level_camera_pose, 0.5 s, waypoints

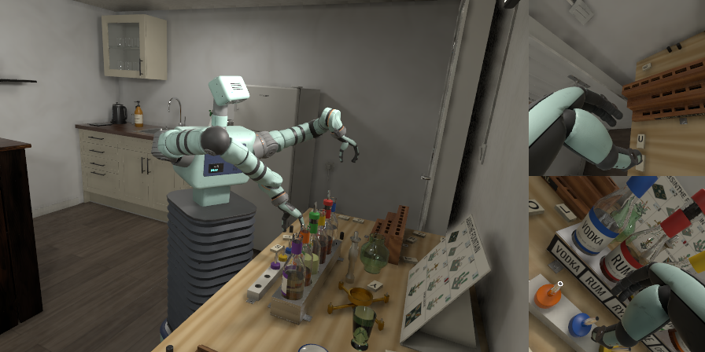R 138 516 1187, 0 100 1, 91 0 -42, 47, tips 12 10 104, 17 69 105, 3 70 105. L 382 287 1467, 0 100 0, -97 0 -23, 44, tips 13 -11 105, 18 -68 105, 3 -68 106. Base. Camera 1448, 2 25 97, 100 -6 0
R534629547500600501591500458047t500500500i500500500m500500500 L596572617500600500403500477044t500500500i500500500m500500500 B500500500

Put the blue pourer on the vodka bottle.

R534631547500600500591500458047 L596572617500600500403500477045
